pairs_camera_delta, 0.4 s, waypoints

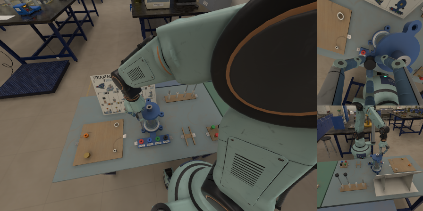R -107 49 560, 0 57 82, 100 1 -1, 27, tips 0 -22 146, 18 11 147, -20 11 147. Base. Camera 718, 0 -57 -82

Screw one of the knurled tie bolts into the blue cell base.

position x=+0 y=-1 z=+0 rotation rx=+0.1 ry=-30.5 rz=-43.2 grip=+6 thumb thumb_x=+0 thumb_y=-3 thumb_z=+0 index index_x=+4 index_y=+1 index_z=+0 middle middle_x=-2 middle_y=+2 middle_z=+0 | base forward=+0 left=+0 turn_left=+0.0
